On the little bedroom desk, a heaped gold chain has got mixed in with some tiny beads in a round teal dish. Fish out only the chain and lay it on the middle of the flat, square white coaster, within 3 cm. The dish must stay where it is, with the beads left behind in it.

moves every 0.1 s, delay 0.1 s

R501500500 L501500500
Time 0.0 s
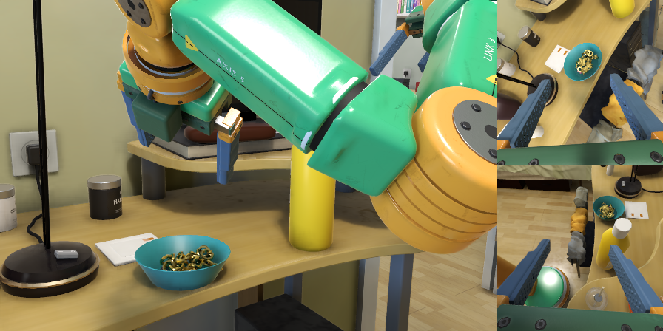C513 R557504444440563450442509581080e632497462 L483525377495561579589538476080e528515316

L501503503500501504500
L499508507501501510500
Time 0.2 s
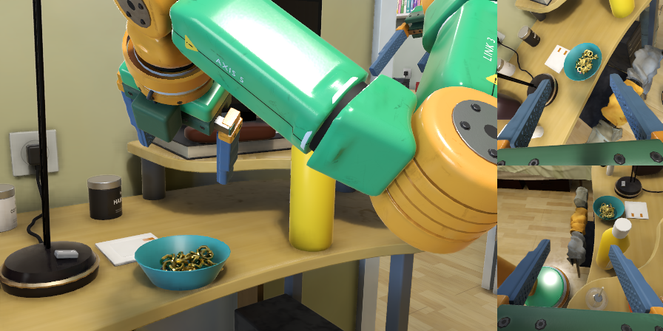C513 R557504444440563450442509581080e631497462 L483525377494561579588540475080e528515316

L497514512501502517500
L497520517500504523500
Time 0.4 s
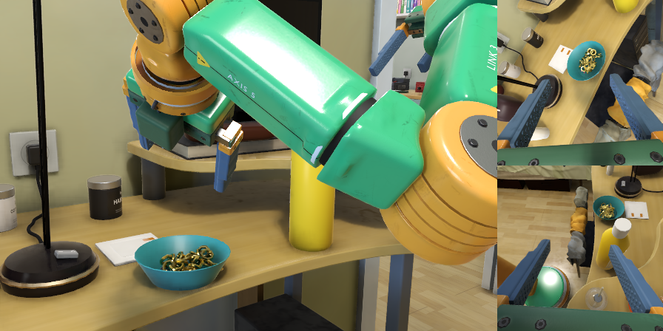C513 R557504444441563450442509581080e631497462 L482528380488559579583551475080e531519317

L497522521499505525500
L497521523497505524500
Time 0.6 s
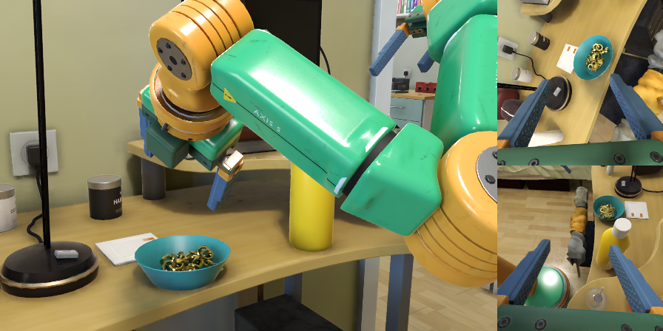C513 R557504444440563450442509581080e631497462 L481534385480557580571565472080e536523320

R502500499 L497519524494505522500
L498517525492506520500
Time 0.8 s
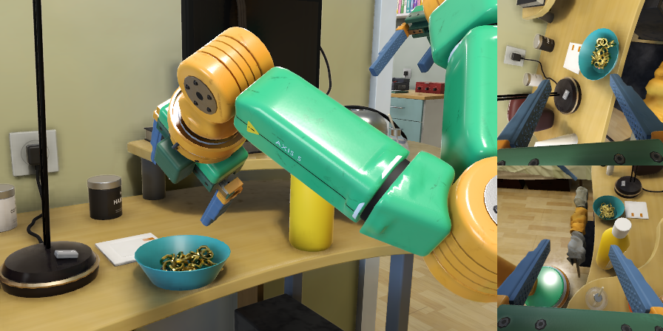C513 R557504444440563450442509581080e632497462 L480538390473556579558575467080e538526322

L499516525490506518500
L499515525488505516500
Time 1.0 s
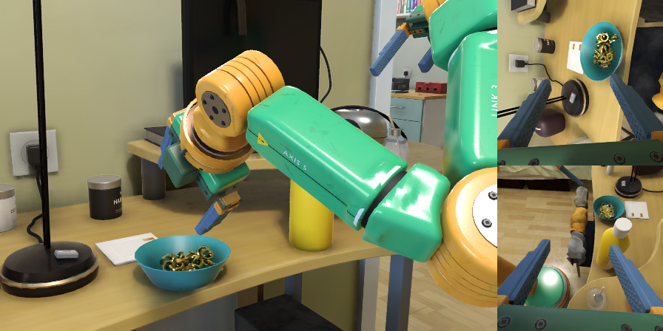C513 R557504444440563450442509581080e632497462 L480542396469557576546579459080e538528324

R501500500 L499513525486505514500
L500512525484505513500
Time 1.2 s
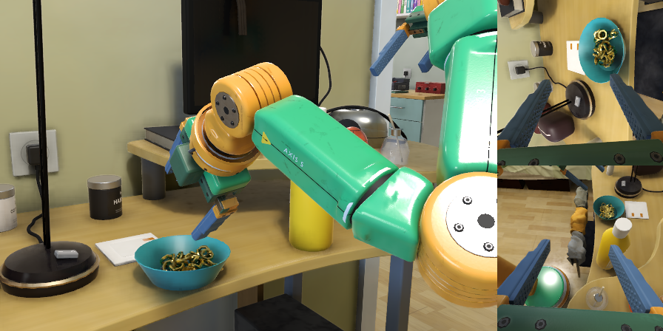C513 R557504444440563450442509581080e632497462 L480545401465561571535579450080e534529326

L500511525482505511500
L500510524480504508500
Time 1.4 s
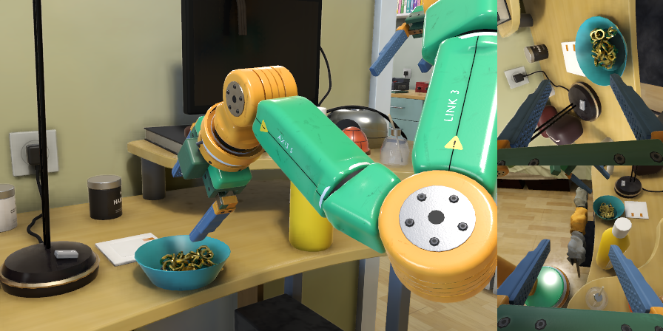C513 R557504444440563450442509581080e632497462 L480548407462567564526574438080e528529330

L500510523478503507500
L500511520475502506500
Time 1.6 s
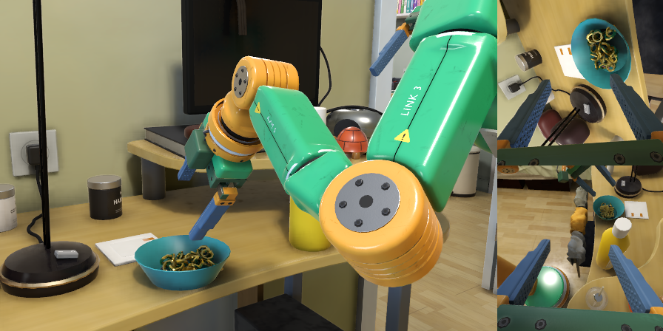C513 R557504444440563450442509581080e632497462 L480550413460574554521564426080e519527337

L498513516473502505500
L497515512471501504500
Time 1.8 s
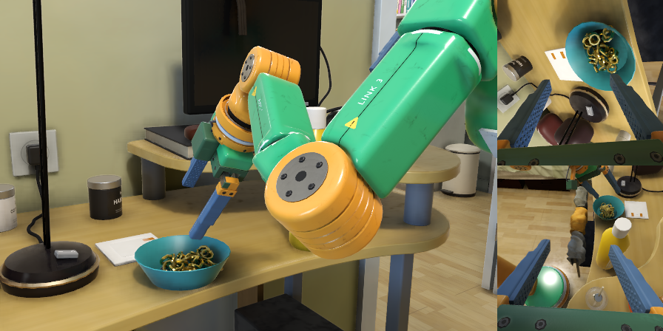C513 R557504444440563450442509581080e632497462 L479553416457582538517549415080e512526348

L497516507470501502500
L497515501471500502500
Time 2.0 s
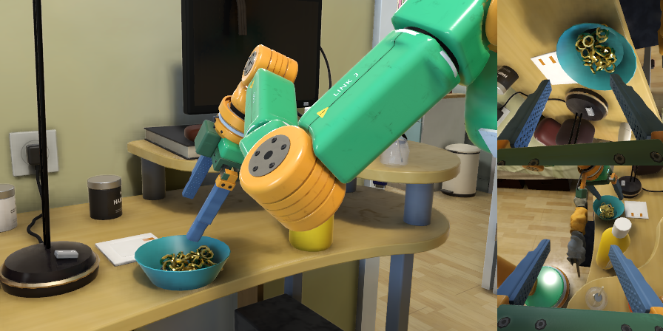C513 R557504444440563450442509581080e632497462 L478557418455587519516529406080e509525360

L498511496475500501500
L499507495481500501500
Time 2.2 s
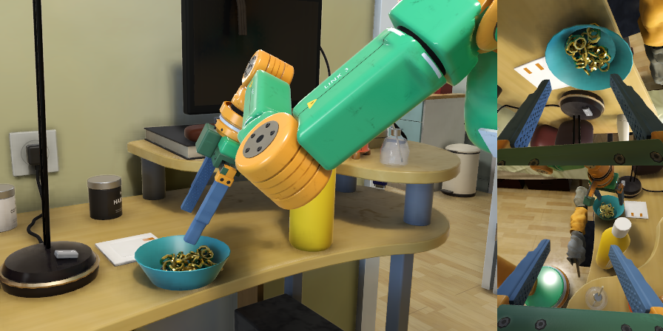C513 R557504444440563450442509581080e632497462 L478560418454589501516510402080e509523369

L500504496489500501500
L501501498496500500500
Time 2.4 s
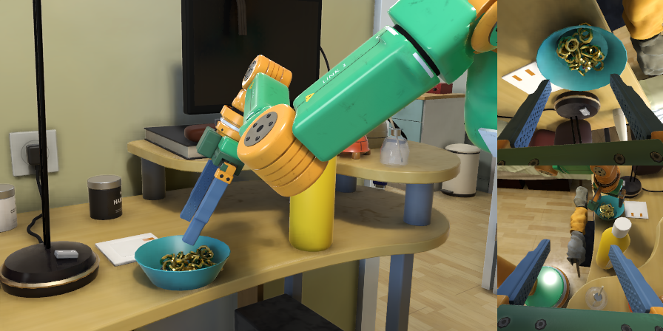C513 R557504444440563450442509581080e632497462 L477561417453588492516500401080e509522373

L501500499
hold
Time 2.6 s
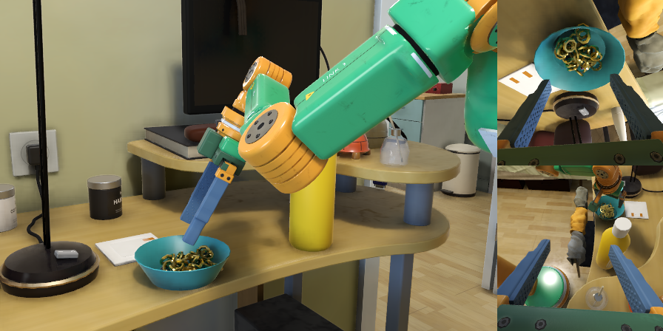C513 R557504444440563450442509581080e632497462 L477561417453588492516500401080e509522373

L500500499
hold
